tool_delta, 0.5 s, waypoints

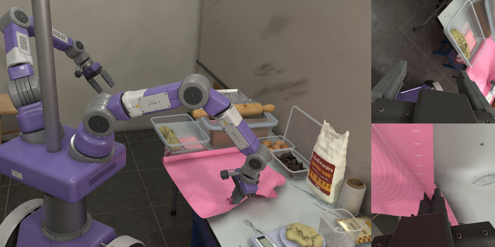R 233 848 1168, -19 95 25, 34 31 -89, 5. L -341 677 1775, 62 78 -2, 66 -54 -53, 94. Camera 892, 3 43 90, 100 -6 0

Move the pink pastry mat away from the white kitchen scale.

R526524499516498499495 L500500500500500500500
